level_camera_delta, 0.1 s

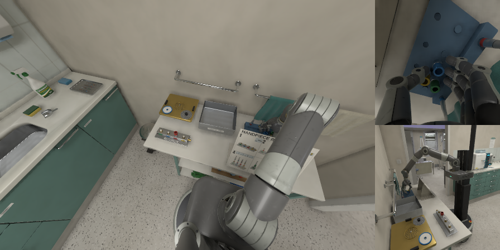R 616 842 508, -1 100 9, -12 -9 99, 35, tips 0 -30 176, 30 28 178, 0 28 178, -30 28 178. Base. Camera 904, 0 82 57, 100 0 0

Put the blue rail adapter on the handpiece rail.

R500500500500500500498t500502500i500499500m500498500r500498500 B500500500
